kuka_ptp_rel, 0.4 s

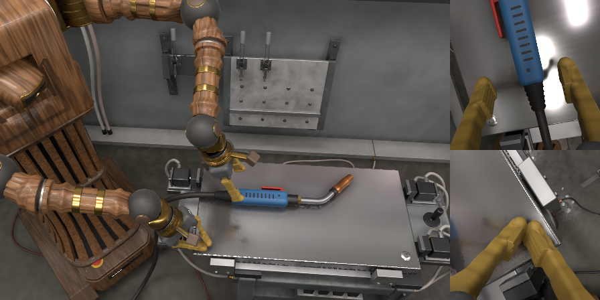R joints 76 -14 80 34 81 40 61, 620 153 20, 40 39 -82, -3 -90 -44, 0. L joints 98 40 66 87 -106 -72 -83, 576 303 91, 26 26 -93, 71 -71 0, 71. Torso joints 328. Camera 947 -54 931, -45 38 -81, 66 76 -1

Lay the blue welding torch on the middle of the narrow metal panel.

R: PTP_REL {A1 0.27, A2 0.32, A3 -0.14, A4 0.77, A5 -0.21, A6 0.10, A7 0.62}
R: GRIP(0.4)
L: PTP_REL {A1 -4.18, A2 -2.46, A3 -1.87, A4 -5.87, A5 -1.10, A6 5.13, A7 -0.91}
